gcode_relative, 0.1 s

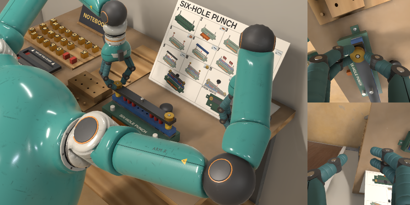R 382 -413 213, 0 0 -100, -25 97 0, 40, tips 0 -29 146, 12 28 146, -12 28 146. L 373 33 113, 0 0 -100, 94 -33 0, 16, tips 0 17 145, 12 -15 146, -12 -17 147. Base. Camera -308 -796 909, 55 54 -64, 71 -71 1

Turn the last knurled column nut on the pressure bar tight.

T1 G91 G1 X0.0 Y0.0 Z0.0 A0.0 B0.0 C0.0 S40.3
T2 G91 G1 X-0.4 Y-0.2 Z0.4 A0.0 B0.0 C-12.6 S1.4
